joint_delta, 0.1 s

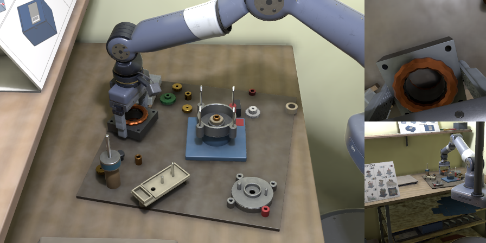R joints 29 70 41 0 69 17, 616 -306 33, 0 0 -100, 71 70 0, 90. Torso joints 476. Camera 823 742 942, -23 -72 -65, -95 32 -2

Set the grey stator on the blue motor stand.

R500501499500501500490
